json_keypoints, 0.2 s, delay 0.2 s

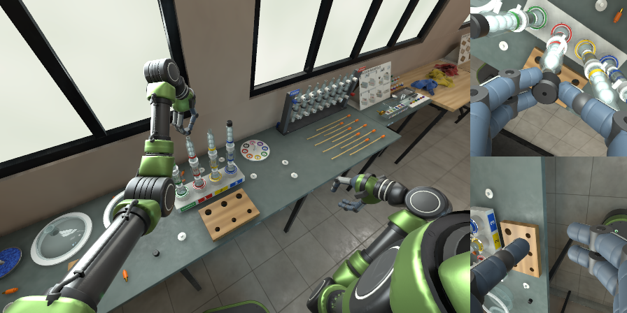R 388 -432 1108, 36 17 -92, -84 -37 -40, 34, tips 0 -26 145, 12 25 147, -12 25 146. L 717 59 1213, -9 9 -99, 71 -69 -13, 13, tips 0 15 144, 12 -14 146, -12 -16 146. Base. Camera 112 -16 1691, 66 -12 -74, -18 -98 0
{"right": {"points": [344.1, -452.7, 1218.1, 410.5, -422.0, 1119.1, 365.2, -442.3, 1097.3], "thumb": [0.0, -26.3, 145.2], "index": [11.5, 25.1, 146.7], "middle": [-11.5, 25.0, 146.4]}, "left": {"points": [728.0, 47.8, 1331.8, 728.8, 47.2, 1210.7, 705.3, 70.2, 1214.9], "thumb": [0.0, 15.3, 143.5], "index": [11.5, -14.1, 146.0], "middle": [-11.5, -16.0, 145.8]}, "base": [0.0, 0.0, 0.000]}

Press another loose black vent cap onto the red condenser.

{"right": {"points": [344.2, -452.7, 1218.1, 410.6, -422.1, 1119.1, 365.2, -442.5, 1097.3], "thumb": [0.0, -26.4, 145.2], "index": [11.5, 25.0, 146.6], "middle": [-11.5, 24.8, 146.4]}, "left": {"points": [728.9, 49.7, 1327.9, 724.1, 53.8, 1207.6, 709.5, 68.1, 1210.4], "thumb": [0.0, -13.2, 128.3], "index": [11.5, 13.7, 131.3], "middle": [-11.5, 11.7, 131.0]}, "base": [0.0, 0.1, 0.000]}
